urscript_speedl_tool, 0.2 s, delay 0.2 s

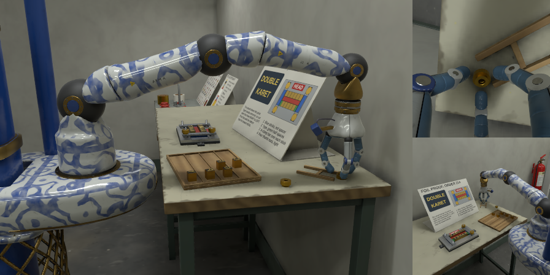R 337 335 896, -1 100 1, 12 -1 99, 35, tips 0 -25 147, 22 13 147, -22 13 146. Base. Camera 359, 0 26 96, 100 2 0

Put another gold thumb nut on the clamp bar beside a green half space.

speedl(in_tool([-0.005, 0.003, 0.013, 0.00, 0.00, 0.00]), a=5)
rq_move(194)
set_thumb([0.000, 0.000, 0.000])
set_index([0.000, 0.000, 0.000])
set_middle([0.000, 0.000, 0.000])
set_base([0.000, 0.000, 0.00])
